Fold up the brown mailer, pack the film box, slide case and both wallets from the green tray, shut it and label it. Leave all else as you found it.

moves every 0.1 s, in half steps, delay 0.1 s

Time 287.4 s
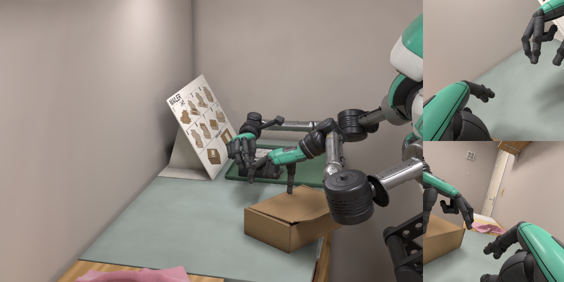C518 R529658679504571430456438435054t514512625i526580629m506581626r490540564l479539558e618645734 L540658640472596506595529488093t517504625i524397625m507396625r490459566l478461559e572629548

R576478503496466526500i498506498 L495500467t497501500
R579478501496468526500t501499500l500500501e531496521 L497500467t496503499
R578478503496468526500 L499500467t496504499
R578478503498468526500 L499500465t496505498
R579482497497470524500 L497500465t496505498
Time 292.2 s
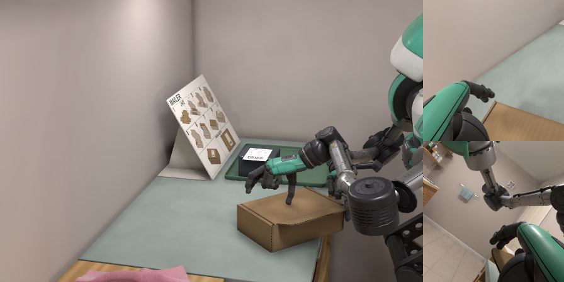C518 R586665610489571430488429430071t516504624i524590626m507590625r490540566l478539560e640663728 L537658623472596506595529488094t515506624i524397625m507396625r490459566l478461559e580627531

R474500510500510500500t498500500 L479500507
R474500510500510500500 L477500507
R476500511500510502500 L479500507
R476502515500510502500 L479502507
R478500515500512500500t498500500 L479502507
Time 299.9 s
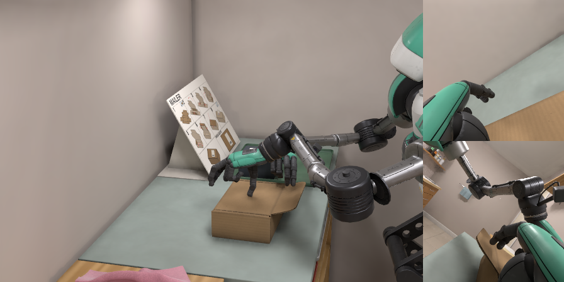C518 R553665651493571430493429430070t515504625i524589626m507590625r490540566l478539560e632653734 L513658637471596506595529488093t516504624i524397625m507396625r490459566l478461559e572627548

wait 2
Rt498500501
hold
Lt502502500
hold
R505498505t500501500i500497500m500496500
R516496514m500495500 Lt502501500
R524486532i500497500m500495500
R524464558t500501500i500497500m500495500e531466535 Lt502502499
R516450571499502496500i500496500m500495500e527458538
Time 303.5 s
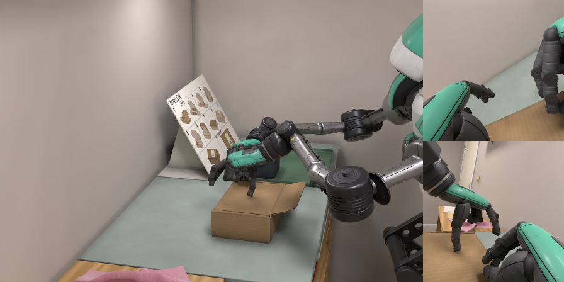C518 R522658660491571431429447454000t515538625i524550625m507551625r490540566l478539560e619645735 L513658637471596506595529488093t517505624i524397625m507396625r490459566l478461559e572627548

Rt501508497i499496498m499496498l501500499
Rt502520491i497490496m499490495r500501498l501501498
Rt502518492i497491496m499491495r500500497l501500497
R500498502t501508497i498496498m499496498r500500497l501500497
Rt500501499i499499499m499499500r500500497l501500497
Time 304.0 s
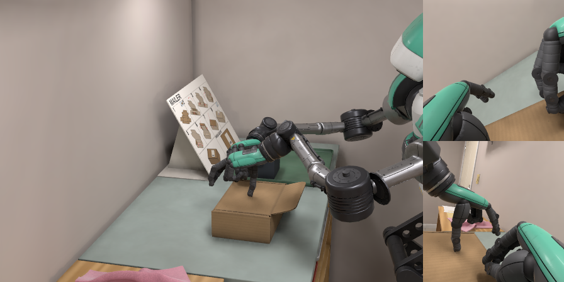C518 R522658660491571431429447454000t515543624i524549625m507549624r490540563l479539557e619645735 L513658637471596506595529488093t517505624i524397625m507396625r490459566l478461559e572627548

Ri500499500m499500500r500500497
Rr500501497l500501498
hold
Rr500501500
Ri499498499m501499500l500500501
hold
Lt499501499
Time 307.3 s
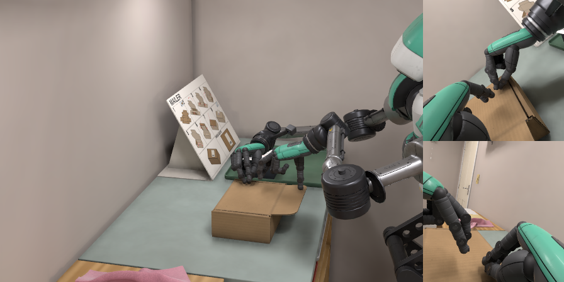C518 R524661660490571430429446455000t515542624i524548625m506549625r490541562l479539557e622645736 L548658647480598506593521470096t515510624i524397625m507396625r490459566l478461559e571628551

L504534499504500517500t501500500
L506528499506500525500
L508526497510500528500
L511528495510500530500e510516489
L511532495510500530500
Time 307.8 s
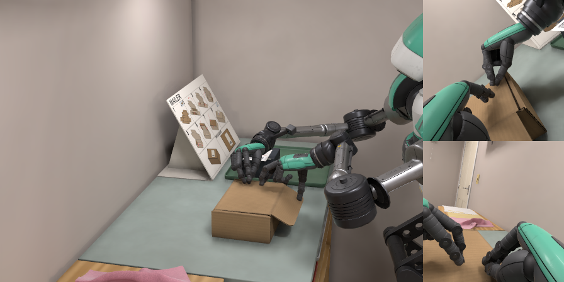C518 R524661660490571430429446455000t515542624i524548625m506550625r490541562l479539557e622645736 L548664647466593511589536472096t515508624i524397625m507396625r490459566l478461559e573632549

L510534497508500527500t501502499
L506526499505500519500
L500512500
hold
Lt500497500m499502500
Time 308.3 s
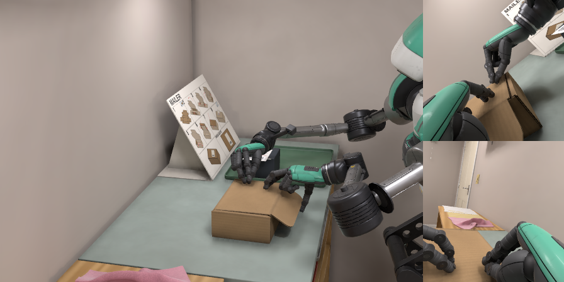C518 R524661660490571430429446455000t515542624i524548625m506550625r490541562l479539557e622645736 L550669646450585516581553474096t516512623i524396625m507395625r490459566l478461559e575636548

R500510500 Lt500496500
R496500499500498498500 Lt500494501
R490490499500496498500
R467488503 L498502500i500502501
R444490508t501503499i500501500m500500499r500499501l500500501 Lm500502501
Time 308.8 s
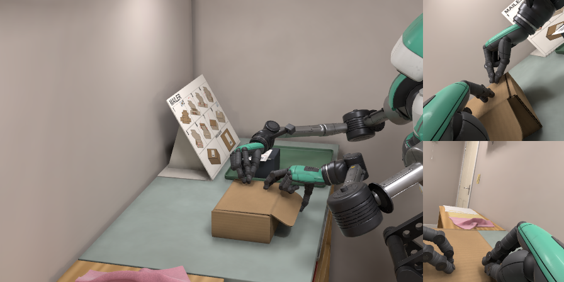C518 R524660660491571430429447454000t515541624i524547625m506549625r490541562l479539557e621645736 L550670646450585516581553474096t516509623i524396625m506396625r490459566l478461559e575636548

R434496513t501504499r500499502
R434500513t501505498l500500501
R442514508t501508498i499500500m500498499 Lt499497501m500503500
R455530502t501510497i499499499m500497498r500500499 Li500502501
R476544499t502512496i499497499m500495498r500501498l500500499
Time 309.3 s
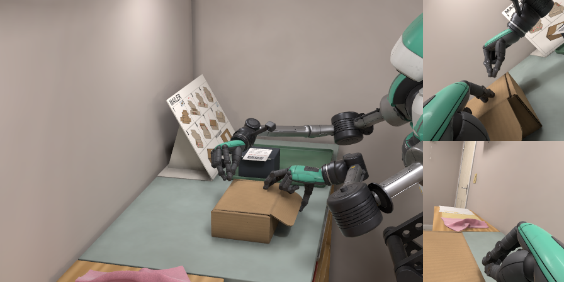C518 R509660662492571430429447454000t514541624i523548625m506549625r490540564l479539558e609645727 L550669646449585516581553474096t516508623i524396625m506396625r490459566l478461559e575636548

R495548495t501505498i500500499m500499499r500500497l501500498e500512488 Lm501503500
R511538494t501502499i500501500m500499500r500501498l500501498
R519518495t500502499i500501500m500500499
R515504496m500499500
Rt501504499
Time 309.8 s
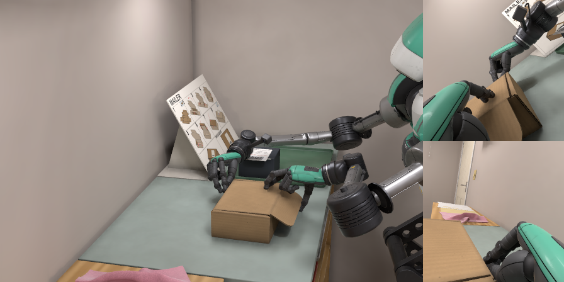C518 R507669661492571430429447454000t514541624i523548625m506550625r490541561l479540556e608648724 L550669646449585516581553475096t515510623i524397625m507397625r490459566l478461559e575636548

Ri501501500 Lm500502501
Rt501503499m500499499
Rt501502499
Rt501501499i500502500r500499501l501499501
Rt501502499
Ri500501500
R503506496500500500500t501503499r500501500l500501500 Lm499502500
R501506496500490500500r500501499l500501499
R499506496500478500500
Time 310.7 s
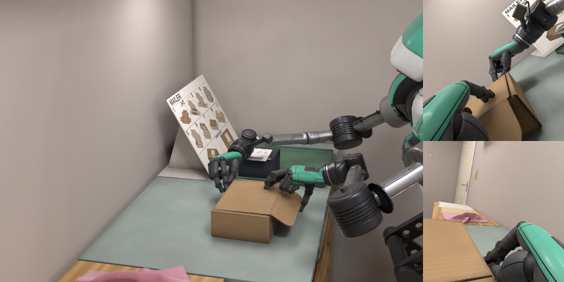C518 R508668661493571430429447453000t514542624i523548625m506551625r490541562l479540556e607647723 L551669646449585516581553474096t515509623i524397625m506396625r490459566l478461559e575636548

R497504495500470500500l500500499 Li500502500
R495502495500470500500 L494500501i500502500
R496498497498480502500t502514494i499496498m499494497 L487496504501500506500i500502500
Rt504527487i497489495m498487493r499500499l500500499 L479488507504498513500i500501500
R504498501500498500500t505533482i496487492m498485491r499501498l500501498 L477482507504498513500t500496501i500499499
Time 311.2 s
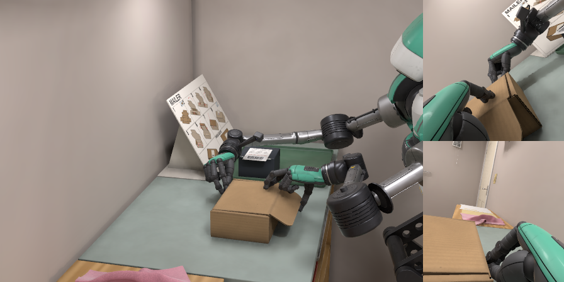C518 R508669660507571430441447440000t514542624i523548625m506550625r490541561l479540555e599644715 L550669646448584516580554474096t515509623i524399626m506397625r490459566l478461559e575636548

R507498497r500500497 L477480505i500496498
Rt503527486i496490494m496488493r500501498l500501498 L477482505i500495497m501499500
Rt505533481i495484491m497484490r500501498 L479484505500500502500i501493497
Rt504526485i496487494m496487492r500501497l500501498 L481482505i501493497m500499500
Rt502517491i496493497m497491495l500501498 L479482505i500496498m500499500r500500501e493484503
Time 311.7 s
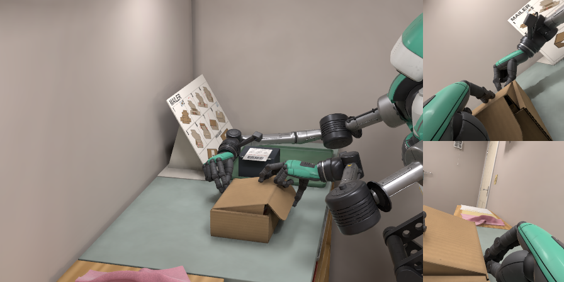C518 R507669661507571430441447440000t516546622i525548624m508549625r490542558l478541553e598644715 L546665648443581517577559476096t516512623i524398626m506398625r490460565l478461559e574635549

Rt502508496i498497499m498495498r500501498l500501498 L477482505500500498500i500499500
Rt501499499i500501500m499500500r500501498l500501498 L475484506501500496500t499493501
Rt501497500i501502501m501501501r500501499l500500499 L479490505i500499500
Rm500501501r500499502l501499502 Lt498493501r499500502
Rr500499504l501498503 L488502502
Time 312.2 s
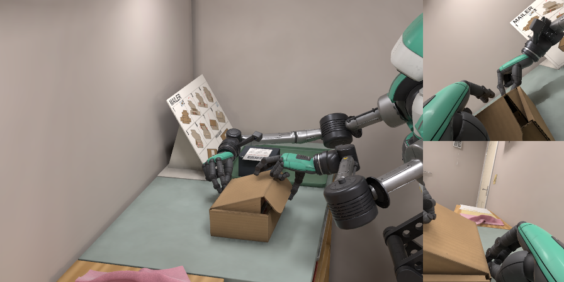C518 R507669661506571430440447440000t514543622i524549625m505550625r490543555l478543550e598643715 L543660649443581517577559476096t516511623i524396625m506397625r490460565l478461559e573632550

Rt501500500r500499504l501498504
Lr500501503
Rr500499502 L481498505501500494500
Rm501500499 L473490508499502490500
Rl500500501 L468486510498502488500t498494501r500500502
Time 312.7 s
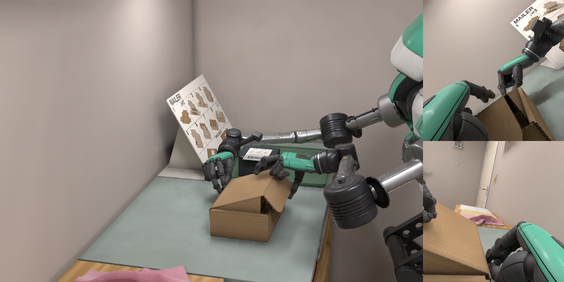C518 R507669661506571430440447440000t514542622i523549625m504551626r490542560l479540554e598643715 L543660649444581517577559476096t516511623i524398626m506397625r490460566l478461559e573632550

Ri502502501 L466488509498502488500t497494501
Rm500499500 L466492509498502486500r500499503
L468494510496502483500
L468500510497500481500
Rt502512495i500495498m500493497 L466504509497500481500
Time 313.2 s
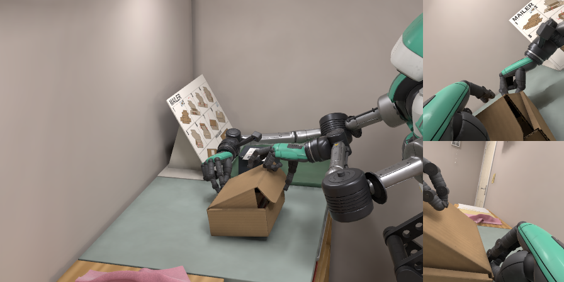C518 R506669662505572431440447441000t514542622i523549625m505551625r490541560l478540555e598643715 L539654650451586514582551474096t516512622i524398626m506397625r491460564l478461559e571628552

Rt504526487i498488494m499486492 L462512511497502479500r499499505
Rt506534480i496484491m499483488r500501498l501501498 L458518510495502477500e493488507
Ri496488493r500501497 L456524510495502475500r499499506e495490509
Ri497493496l500501498 L454530510497500475500e497496510
Rt507532482i498491495r499501498l500501498 L463536507501500480500r500499507
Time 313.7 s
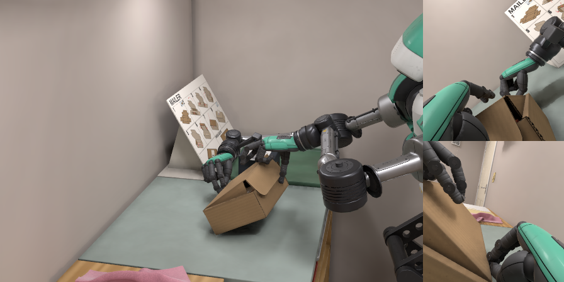C518 R506671663505572431440447440000t513546621i521542622m506550625r490542559l479541553e598643715 L534651652461591510587541471096t513514622i524398626m506397625r490460563l478461559e569624554

R498502500500500500500i498489493m498481488r499501498 L496502499500500500500
R498502500i498488493m498481488l500500499 L498504500500500500500r500499508
L493504503t501492502r500499506
Rt507529481i497487493m498481488
Ri498487493m497482488 Lt502496501
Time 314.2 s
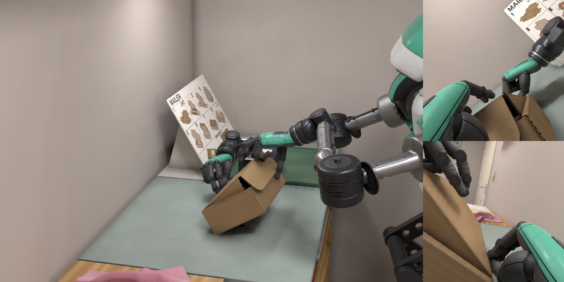C518 R506671663506572431439447440000t513549621i522545623m506551626r490543556l478542551e597643714 L533649653462592508588538471096t512509623i524398626m506397625r490460569l478461559e568623556

Rt508528481i498488494m497483489 L494510499t503496501
Rt507520487i500492496m497486492r500501498l500501498 L496516497504500501500r500499502
Rt506512492i503495499m496489495 L503524492507500505500t504497501
Rt504504496i503500501m495494497r500501498 L508534489509500507500r500500501
Rt502495500i502507503m496498500r500501498l500501498 L508540489509500505500t505496501r500500501
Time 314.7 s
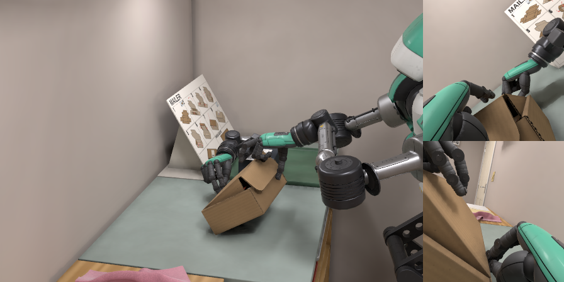C518 R505671664505572431439447440000t515548620i524544623m509553626r490544555l478543550e597643714 L534650652461591510587540472096t512510623i524398626m506397625r490460569l478461559e569624554

Rt503494501i503508503m500501501r500500501l500499501 L505542491509500505500t505495501r500499500
Rt503496501r500499503l501498503 L503544492507500507500t505495501r500500499
Rr500498504l501498504 L503544492507500509500
Rt502498500m501499499r500498504l501499504 L503546492507500509500r500501500e510520487
Rr500499503 L501544494507500507500e510518489
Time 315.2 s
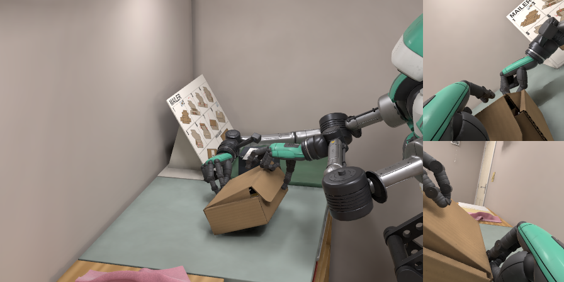C518 R505671664505572431439447440000t515543620i525549625m504552627r490543557l478541552e597643714 L538656651452587515582550473096t517510623i524398626m506397625r490459566l478461559e571629551

Rt503514494i499494498m500491495l501499502 L499542494507500507500e511520492
Rt504528486i496487494m499485491l501500500 L499540496507498507500t499495501e511522492
Rt505531482i495483491m499484489r500501498l500501499 L501540496507498509500
Rt503518490i495489495m499492495l500501498 L501536496505500505500t499494501r500500502
Rt501508495i499492497m498498499r500501497l500501498 L503528496t499494501
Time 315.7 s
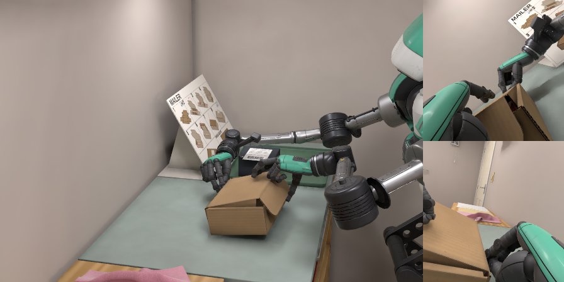C518 R505670663505572431439447441000t517552617i525549625m506544622r490542559l479541554e597643714 L542663649444581517577559475096t517511623i524398626m506397625r490460566l478461559e573633550

Rt502512494i500486495m499499501l500501498 L507516495503500496500t498495501
Rt503522486i494486493m498492495r500501498l500501498 L507516495501500494500t498495501
Rt504522487i494487493 L505514497r500501501
Rt505519489i496485492
Ri499484491m499498499 L500504500
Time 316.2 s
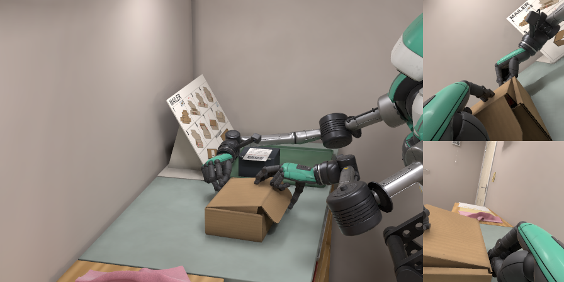C518 R506671663506572431440447440000t514556616i520548624m505537617r490543556l478542551e598643714 L544668648444581518577559476096t515510623i524395625m506394625r490460567l478461559e575636548

Rt507521488 Lm500504501
Rt505516491i499486494m499500500r499501499l500500499 Lt499496501i500503501
R493494505t504508496i500490497m499502501r499501498l500501498 Lm500505501r500500499
R482486516t503500501i501494498m499506503 Li500504501m500506501
R481464532t501492504i500497499m499509504r500501498l500501498 Li500504501
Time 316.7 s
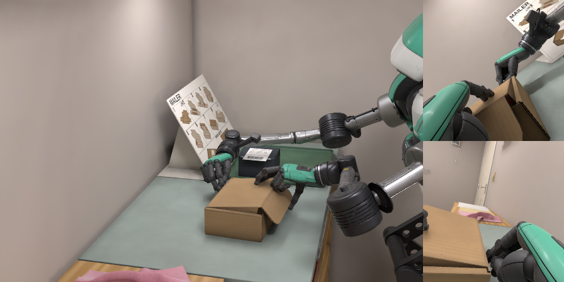C518 R505671664505572431440447440000t515557617i526548625m505539618r489544554l477543549e597643714 L544668648444581519577559476096t515510623i524395625m506394625r490460567l478461559e575636548

R495436548500502498500t501486507i499503501m500511505r500501499l500500499 Li500504501m500506501r500499499
R510436546501508492500i500502501r500499502l501498503 Lt499494501
R517462525502520484500t500488505r500498504l501498504 Lm499506500
R521490505501528476500t499488505r500498505l501498505
R522496499502532474500t498488504i500499500 Lm500507501
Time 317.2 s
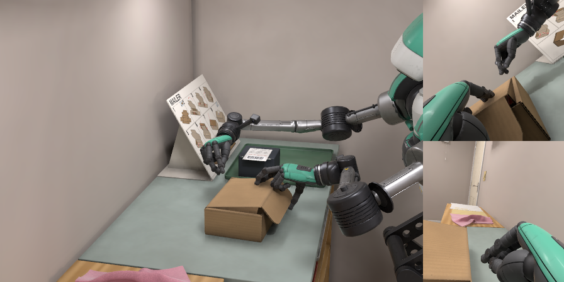C518 R505659672505573431431453446000t516554619i527551626m505544620r490542557l478541551e599639720 L544668648444581519577559476096t515510623i523396625m506395625r490460566l478461559e575636548

R522496499501532476500i501500500r500500502l501499502e549494555 Li501503500m500507501
R522494499501532476500r500500501 Li501503500
R522496499502530474500t498488504l501500501 Li501502500
R522496499502530474500t497488504 Li501501500m500508501
R520494501501530476500i500501500r500500501 Li501500499
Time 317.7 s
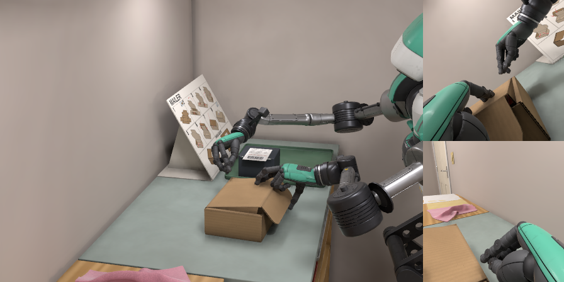C518 R511658672502573432410472467000t517553619i528550626m505544620r490542560l479540554e611638734 L544668648444581519577559476096t515509623i524396625m506395625r490460566l478461559e575636548

R520494501501532476500 Li501500499
R520494501502532474500t497488503 Li501499499m500509501
R522496501502532474500 Li501499499
R520494501502532474500i501502500 Li501498498
R520494499502532474500t496489504 Li501498498
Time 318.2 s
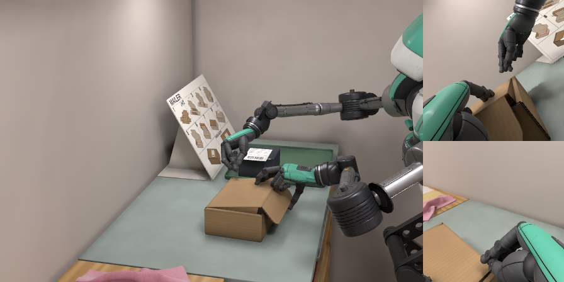C518 R516657672499574433400493494000t516552619i527549625m505544619r490542561l479540555e617630742 L544668648444581519577559476096t515509623i524395625m506395625r490460566l478461559e575636548

R520494499502530474500t496489504i502503501m499508505 Li500498498m500510501r500500501
R520494501502530474500t496489503 Li500497498
R516496502503524480500 Li501497498
R506498499501512490500 Li501497498m500511502
R500500498t496493502i499499500 Li501496498
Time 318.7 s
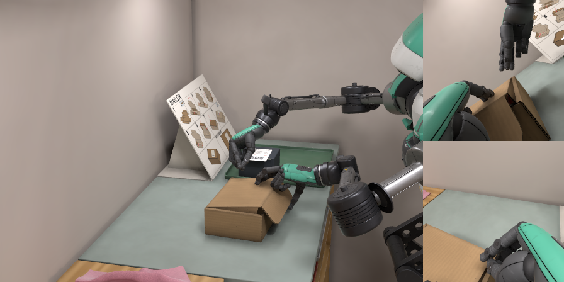C518 R521656672497576435402512518000t516546620i529552626m504548622r490542561l479540555e619625744 L544668648444581519577559476096t515509623i524394624m506395625r490460566l478461559e575636548

Ri498499500m500502501
Rt499506498i497495498m500497498r500499500l500500501 Li500496497m499512501
Rt499502499i497497499
Rt499488503i501515503m500514503r500500502l500500502 Li500496497m500513501
R500500500t498461505i503546504m499541505r500500502l501498503 Lm500513501
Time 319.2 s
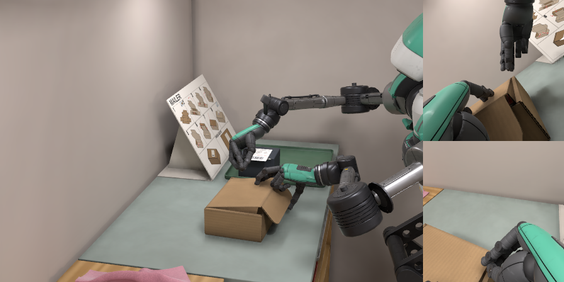C518 R521656672498575434402512518000t513542621i525547625m504551624r490541561l478540555e619625744 L544668648444581519577559476096t515509623i524394624m506395625r490460567l478461559e575636548

Rt500446500i501550500m500552501r500500502 Li500499499r500500499
Rt501458496i498539496m502536498r500500502l500499503 Li500502501m500514501
Rt502478495i497520495m502517497r500500502 Li500503501
Rt502493498m502507498r500500502
Rt501499500i498502499m501504499 Li500503501m500514501
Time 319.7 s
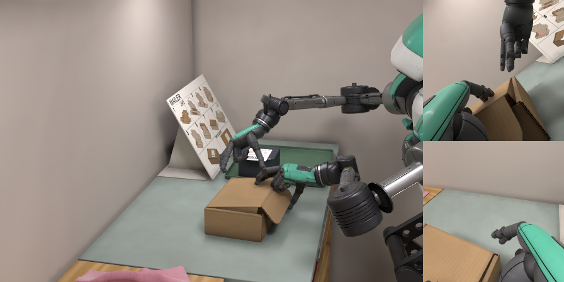C518 R521656672498575434402512518096t513487622i525603625m505604626r490541565l478539559e619625744 L544668648444581519577559476096t515509623i524395624m506395625r490460566l478461559e575636548

Rr500499501 Li500503501
Li500504501m500515501
Rt501500500
hold
Rm500499500 Li500504502m500515501
R499506494t501501501 Li500505502
R499524480499500496500
R498538471 Lm500516501
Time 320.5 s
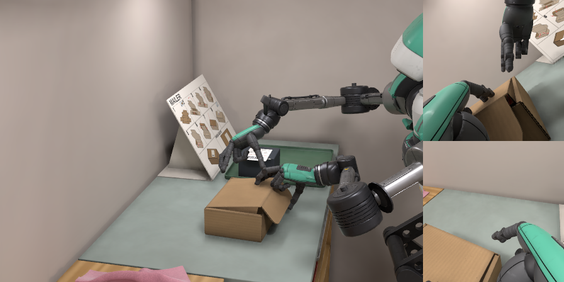C518 R521658670498575434402513518096t515487623i524602626m506606625r490540566l478539560e618626743 L544668648444581519577559476096t515509623i524396625m506396625r490460566l478461559e575636548

R501538480m501500500 Li500505502
R505528491
R510516497500500500500
R513510496 Li500506502
R509514495
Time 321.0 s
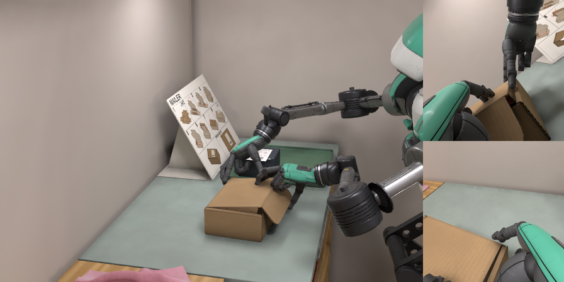C518 R522664668499575434403514517096t515488623i524602626m507606625r490540566l478539560e618628742 L544668648444580519577559476096t515509623i524396625m506396625r490460566l478461559e575636548

R504516499 Li499506502
R502514500i500504499
Rt499501500
Rt497501500i499503499
Ri500501500 Lm500516501
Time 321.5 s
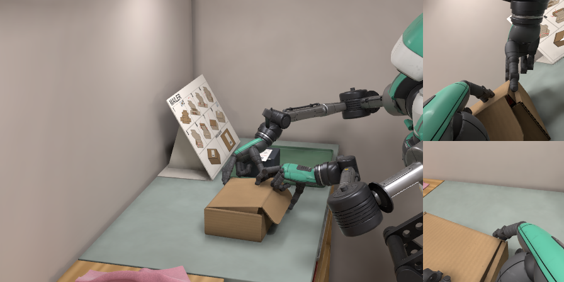C518 R523666668500575434403515517096t518487623i524607624m507606625r490540566l478539560e619629743 L544668648444580519577559476096t515510623i523396625m506396625r490460566l478461559e575636548

Ri500499500
R500502498t495502500e500494502
R502496498
R504494501t495502500
R506496503t496502500
R504502503
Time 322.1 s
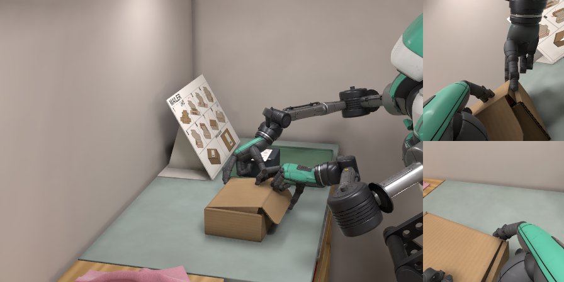C518 R524665667500575434403515517096t515489623i524606624m507606625r490540566l478539560e619628743 L544668648444580519577559476096t515510623i524397625m506397625r490460566l478461559e575636548

R502512502i500499501
R502514500 L498500502i500506501
R502512500 L495492503498502498500
Rt496502500 L491486505498504500500
Rt496503500 L491484507m500514500r500500501
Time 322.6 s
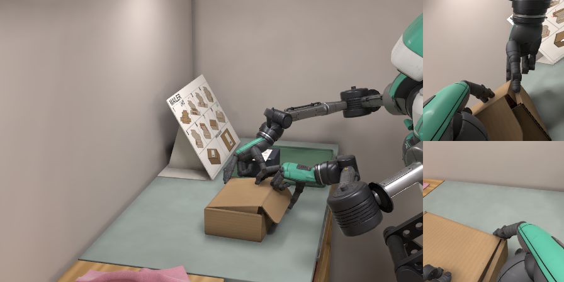C518 R524665668499575434403515517096t516489623i524607624m507607625r490540566l478539560e619628743 L544667648444580519576560476096t515510623i524398625m506398626r490460566l478461559e575636548

Rt496504500i499497501 L489484506
Rt494504500 L487482508i500502501m500510500e492484501
L485482508499502496500
Ri499495502m499498501 L483482508i500498500m500505501
Ri500493502 L481484507499502496500i500496499m501503500
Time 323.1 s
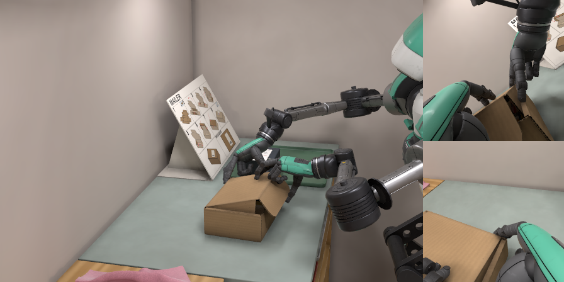C518 R524665668500575434403515517096t516489623i524609623m507608625r490540566l478539560e619628743 L542662649444580519576559474092t515510623i523401626m506405626r490460566l478461559e574633548

Rm500497501 L481484507499502494500m501500500
Ri500491503m500496501 L483484508m501498500
Ri500489504 L483486508499500494500i500498499m500495500
Rm500495501 L485490508m500493499
L487496506501500496500t501495501m500493499
